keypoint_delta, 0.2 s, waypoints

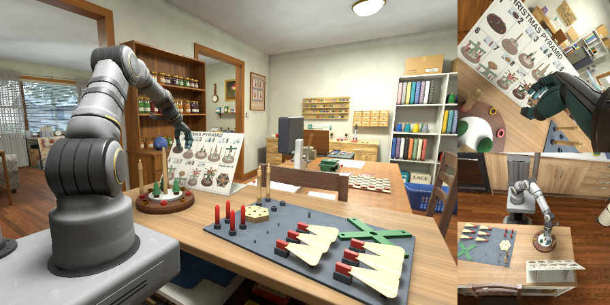R -190 130 972, 1 100 0, 57 -1 82, 28, tips 13 19 105, 20 60 106, 5 60 106. Base. Camera 1190, 0 16 99, 100 0 0

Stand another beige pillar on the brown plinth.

R569504486499499504496499496t500500500i500500500m500500500 B500500500
